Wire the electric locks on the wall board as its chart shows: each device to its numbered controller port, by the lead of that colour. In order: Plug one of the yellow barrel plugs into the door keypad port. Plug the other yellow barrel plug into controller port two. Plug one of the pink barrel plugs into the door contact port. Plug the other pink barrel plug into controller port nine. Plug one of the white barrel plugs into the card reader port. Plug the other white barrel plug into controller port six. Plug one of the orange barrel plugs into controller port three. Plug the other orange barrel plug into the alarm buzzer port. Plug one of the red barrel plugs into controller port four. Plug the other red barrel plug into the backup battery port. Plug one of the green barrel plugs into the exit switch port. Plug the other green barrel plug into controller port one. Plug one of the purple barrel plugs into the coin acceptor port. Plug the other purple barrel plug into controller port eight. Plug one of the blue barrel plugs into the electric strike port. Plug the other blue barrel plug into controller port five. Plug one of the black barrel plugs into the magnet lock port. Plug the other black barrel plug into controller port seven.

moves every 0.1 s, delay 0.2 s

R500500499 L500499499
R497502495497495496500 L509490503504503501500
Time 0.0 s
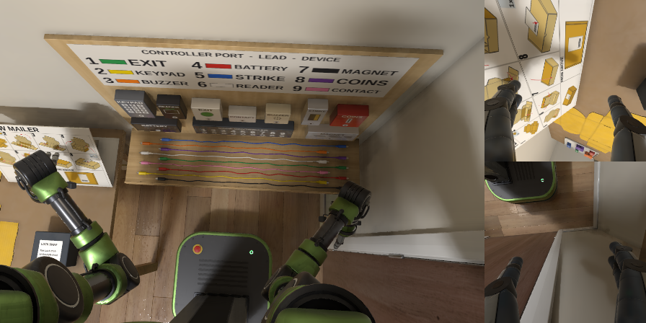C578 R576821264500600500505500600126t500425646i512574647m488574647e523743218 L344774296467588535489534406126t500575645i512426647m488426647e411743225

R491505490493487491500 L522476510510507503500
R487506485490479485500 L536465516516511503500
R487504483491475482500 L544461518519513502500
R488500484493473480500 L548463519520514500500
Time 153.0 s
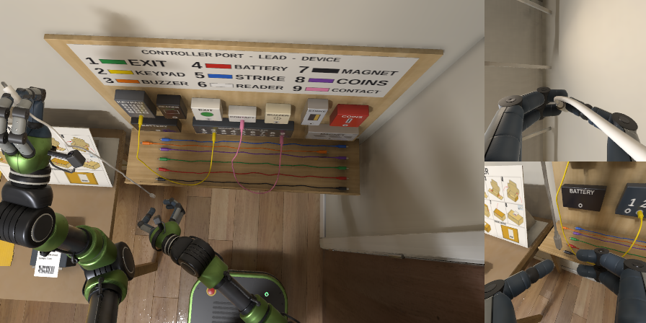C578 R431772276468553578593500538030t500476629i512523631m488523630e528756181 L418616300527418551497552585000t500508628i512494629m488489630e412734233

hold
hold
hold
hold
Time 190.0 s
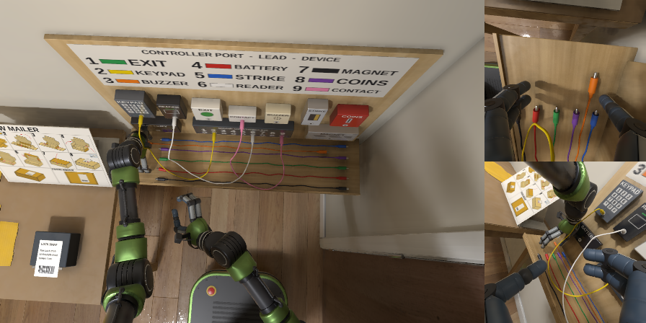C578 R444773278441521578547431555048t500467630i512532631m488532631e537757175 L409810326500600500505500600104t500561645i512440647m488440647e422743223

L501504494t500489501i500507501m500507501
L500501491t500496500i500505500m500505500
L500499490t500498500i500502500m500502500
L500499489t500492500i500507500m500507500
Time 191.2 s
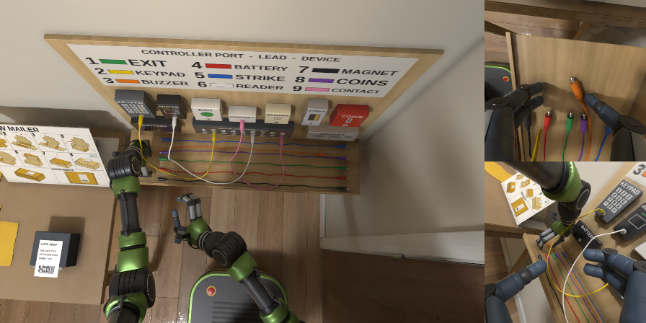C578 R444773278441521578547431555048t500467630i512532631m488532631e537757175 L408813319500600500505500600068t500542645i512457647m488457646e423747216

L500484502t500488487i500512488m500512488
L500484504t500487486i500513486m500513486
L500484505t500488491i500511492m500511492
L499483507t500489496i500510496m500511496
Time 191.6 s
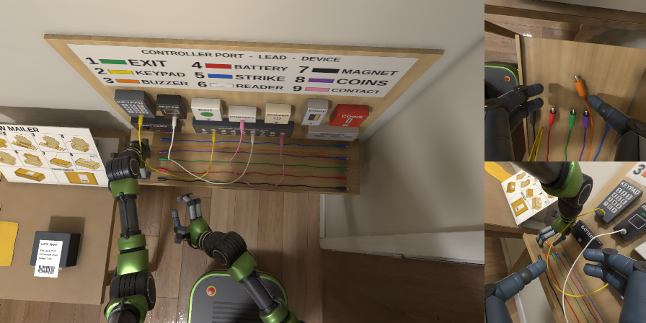C578 R444773278441521578547431555048t500467630i512532631m488532631e537757175 L408809318500600500505500600055t500537636i512465637m488465636e423748215

L499483507t500490499i500509499m500506499
L499486505t500495500m500505500
Lt500498499i500502499m500502499
Lt500494497i500505498m500506498
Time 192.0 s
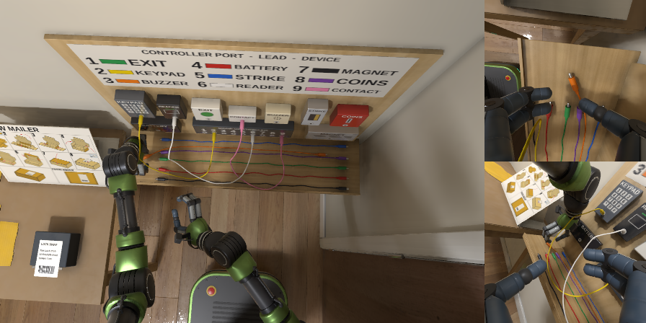C578 R444773278441521578547431555048t500467630i512532631m488532631e537757175 L408804320500600500505500600033t500525630i512476631m488475631e423747217

Lt500498499i500502499m500501499
Lt500495498i500504499m500503499
Lt500502502i500499501m500500501
L500500500t500504502i500497501m500498501
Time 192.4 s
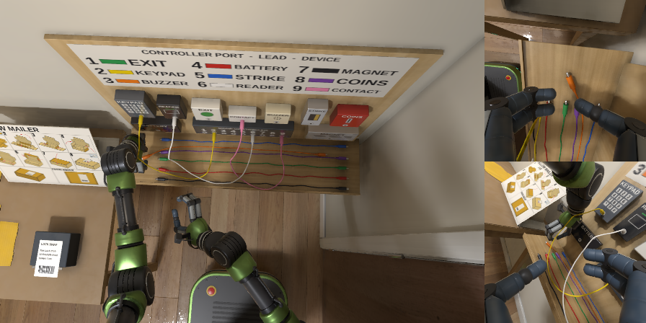C578 R444773278441521578547431555048t500467630i512532631m488532631e537757175 L407803321500600500504500600023t500520628i512481630m488479629e423746218

L499507504500497500500
L497515508500494500500
L497520508500493501500
L498521506500494501500
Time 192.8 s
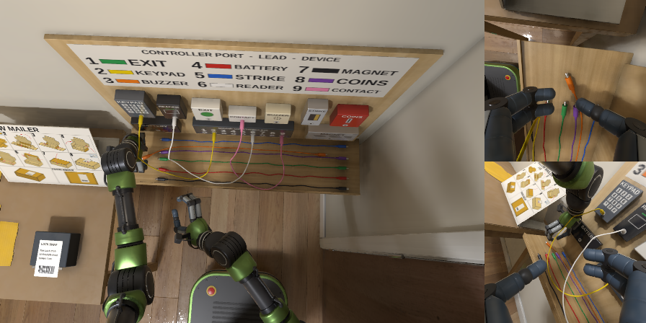C578 R444773278441521578547431555048t500467630i512532631m488532631e537757175 L407804322500600500503500600028t500523630i512478630m488478630e423746219

L499518503
L500516501
L501514499501500500500
L501513499
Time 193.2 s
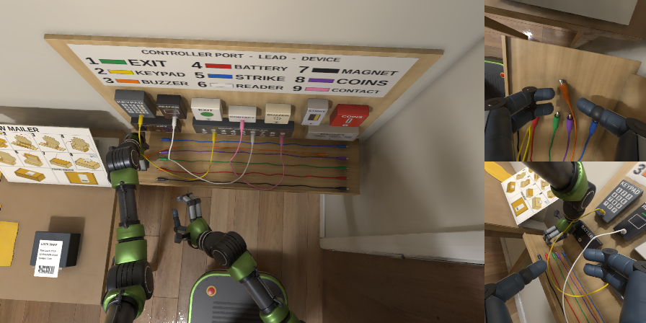C578 R444773278441521578547431555048t500467630i512532631m488532631e537757175 L406812324500600499496501600029t500524630i512478630m488478630e422744222

L501512499
L501511499
L501508499
hold
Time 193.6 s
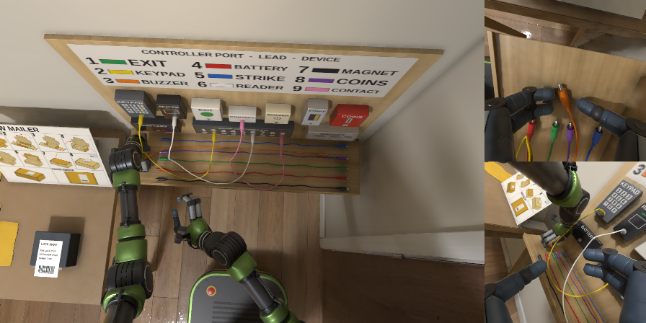C578 R444773278441521578547431555048t500467630i512532631m488532631e537757175 L406816324500600500497500600029t500524630i512478630m488478630e422744223

hold
hold
hold
Lt500496500i500505500m500505500
hold
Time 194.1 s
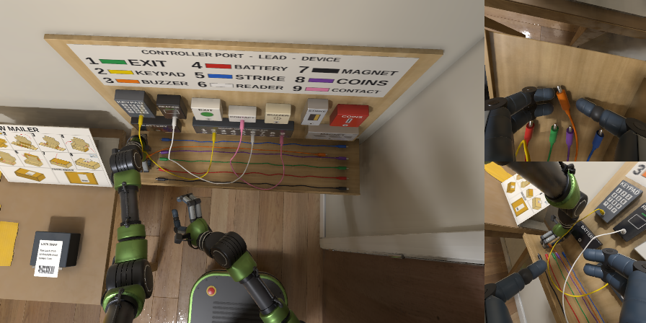C578 R444773278441521578547431555048t500467630i512532631m488532631e537757175 L406817324500600501497499600028t500523629i512478630m488478630e422743223

Lt500496501i500505500
Lt500496501i500505500m500505500
Lt500496501i500505500m500505500
Lt500495500i500505500
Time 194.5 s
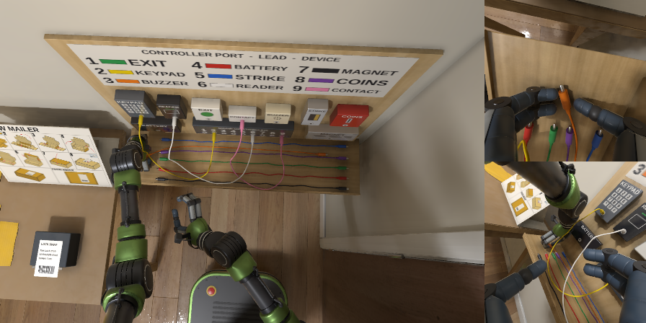C578 R444773278441521578547431555048t500467630i512532631m488532631e537757175 L406817325500600501497499600020t500520629i512483631m488482630e422743223

Lt500495500i500505500m500505500
Lt500500501i500505500m500505500
Lt500501500i500500499m500505500
Li500499499m500505500
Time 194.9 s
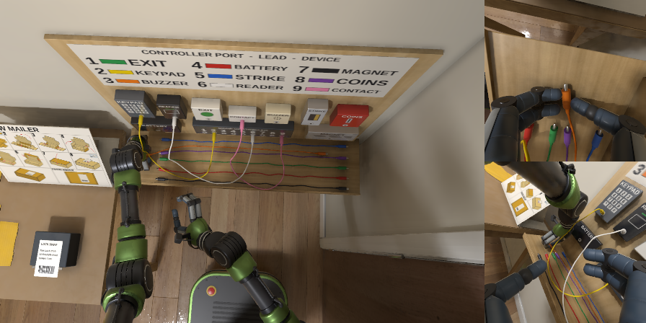C578 R444773278441521578547431555048t500467630i512532631m488532631e537757175 L406817325500600501497499600010t500515629i512488631m488488630e422743223

Lm500505500
Lm500502500
Lt500499500i500502500m500500499
Lt500497499i500503499m500501499
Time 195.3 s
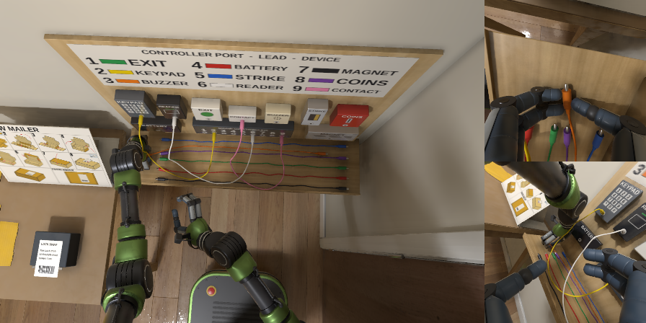C578 R444773278441521578547431555048t500467630i512532631m488532631e537757175 L406817324500600501497499600009t500516629i512487630m488493631e422743223

hold
hold
L500499498
L500497498
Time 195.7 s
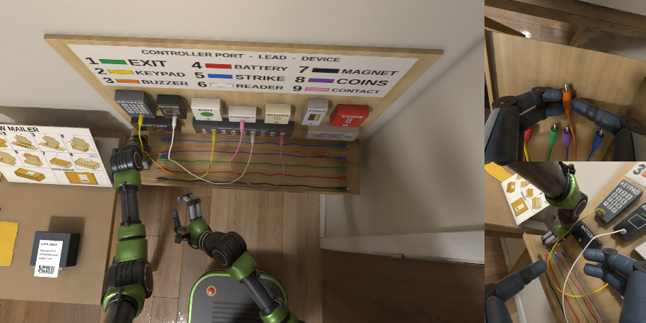C578 R444773278441521578547431555048t500467630i512532631m488532631e537757175 L406817324500600501497499600008t500516628i512488630m488492630e422743223

L500494498m500502499
L501492498
L501490498
L501491498
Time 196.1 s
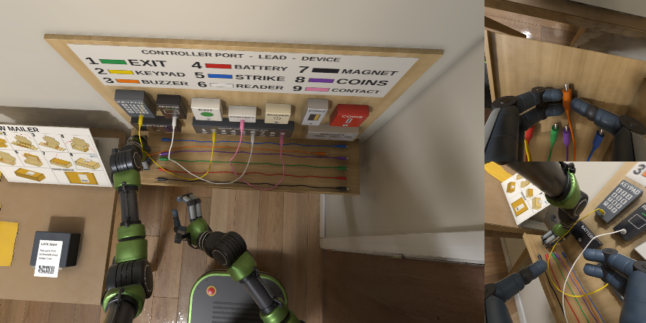C578 R444773278441521578547431555048t500467630i512532631m488532631e537757175 L406816324500600500497500600008t500515628i512489630m488492630e422743223

L501492499
hold
hold
hold
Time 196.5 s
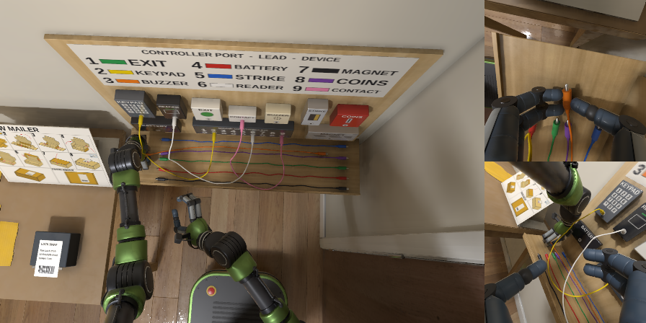C578 R444773278441521578547431555048t500467630i512532631m488532631e537757175 L406814324500600500497500600008t500515628i512489630m488492630e422744222

hold
hold
L501502499
L501505499
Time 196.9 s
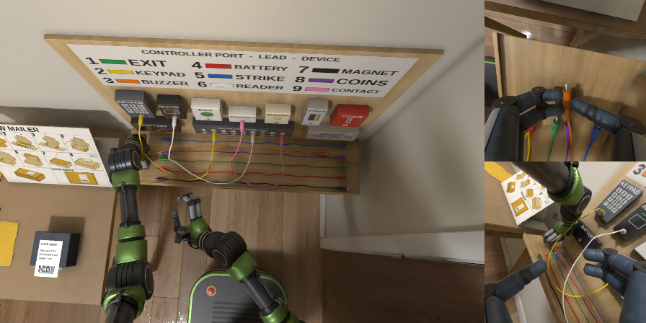C578 R444773278441521578547431555048t500467630i512532631m488532631e537757175 L406814324500600500497500600008t500515628i512489630m488492630e422744222

L501508499
L500508500
Lt500499500i500501500m500501500
Lt500501500i500499500m500499500
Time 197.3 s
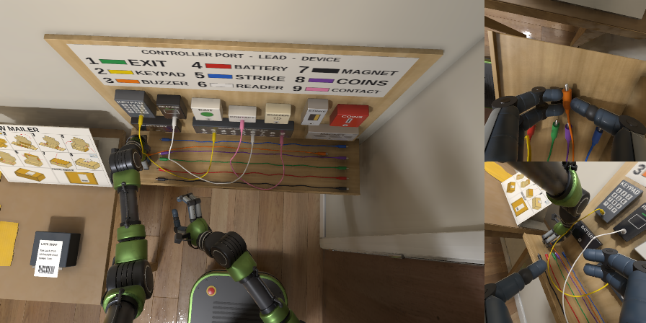C578 R444773278441521578547431555048t500467630i512532631m488532631e537757175 L406816324500600500497500600008t500515628i512489630m488492630e422744222

Lt500502500i500497500m500498500
L501499499t500504500i500496500m500496500
Lt500505500i500495500m500495500
Lt500505500i500494500m500490500
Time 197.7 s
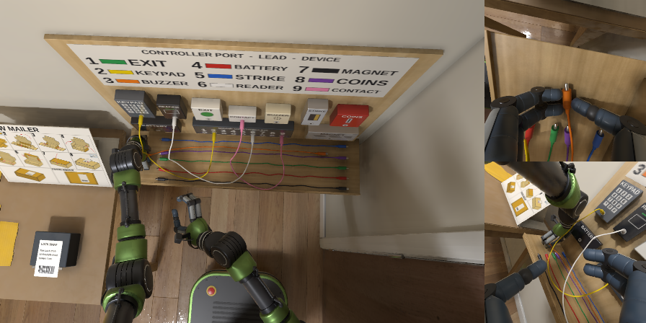C578 R444773278441521578547431555048t500467630i512532631m488532631e537757175 L406817324500600500497500600012t500518629i512486630m488490630e422743223

Lt500502500
Lt500500501
hold
hold
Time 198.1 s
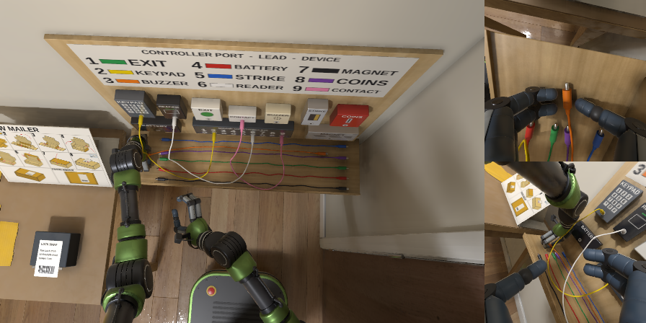C578 R444773278441521578547431555048t500467630i512532631m488532631e537757175 L406817324500600500497500600023t500521629i512481630m488481631e422743223

hold
L501494499
L501488498
L502482497500501500500
L503480496500502500500
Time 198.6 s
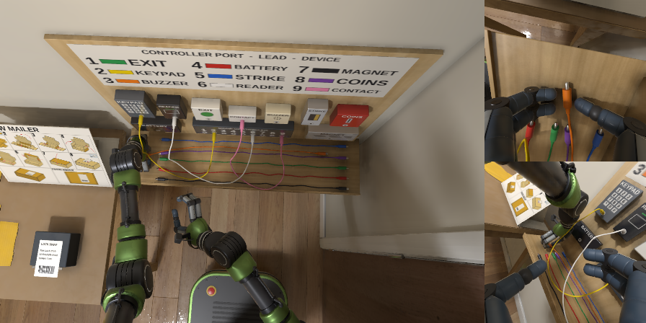C578 R444773278441521578547431555048t500467630i512532631m488532631e537757175 L406816324500600500497500600023t500521630i512480630m488480631e422743223

L504478494500504500500
L505477493500505500500
L506476492500505500500
L506477492500505500500
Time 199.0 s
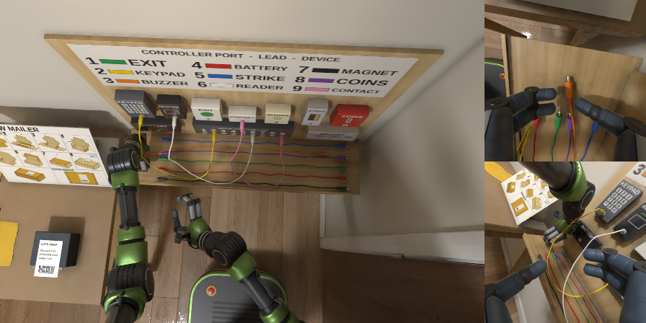C578 R444773278441521578547431555048t500467630i512532631m488532631e537757175 L407810323500600500500500600023t500521630i512480630m488480631e423745221

L504484494
hold
hold
hold
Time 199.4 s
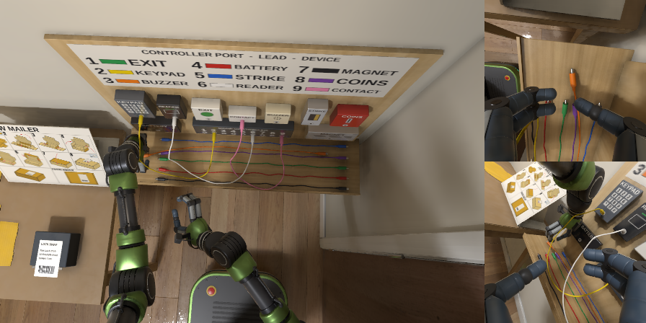C578 R444773278441521578547431555048t500467630i512532631m488532631e537757175 L409803321500600501505499600023t500521630i512480630m488480631e423746218

hold
L501499499
L500503502500499500500
L497510507500496500500
L495516510499493500500
L494519510500493500500
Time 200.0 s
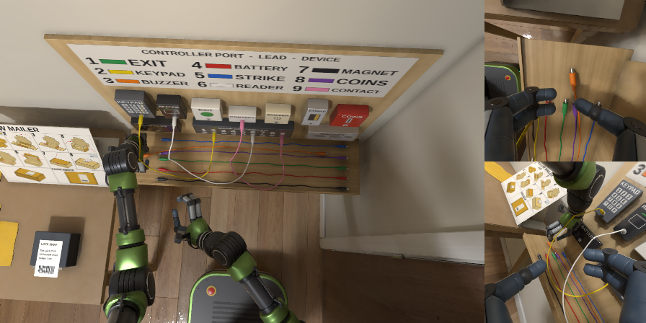C578 R444773278441521578547431555048t500467630i512532631m488532631e537757175 L408803321500600500504500600023t500521630i512480630m488480631e423746219

L496519507500495500500
L498518504
L500516501
L501514500
